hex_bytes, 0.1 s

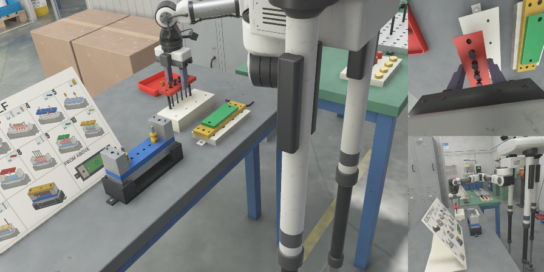R -144 585 1180, 0 100 0, 79 0 -61, 50. Base. Camera 698, -6 56 83, 99 10 0

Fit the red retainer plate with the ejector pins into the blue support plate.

7FF80174E800800800A37800800800
